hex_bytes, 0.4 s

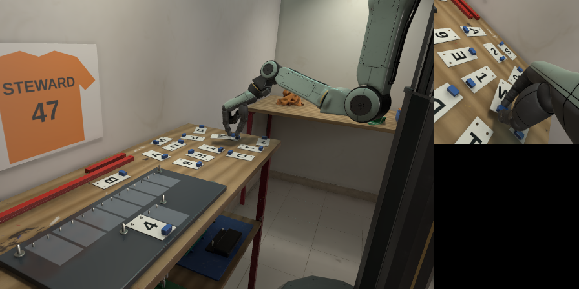R 79 328 1089, 0 100 0, -98 0 20, 0, tips 19 42 148, 22 68 150, 8 52 80, -13 49 72. Base. Camera 381, 2 33 94, 100 -6 0

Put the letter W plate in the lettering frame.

BDF8EF7047FF7F187DFF080080080080080080080180F7CC7FF80F7D8800800800
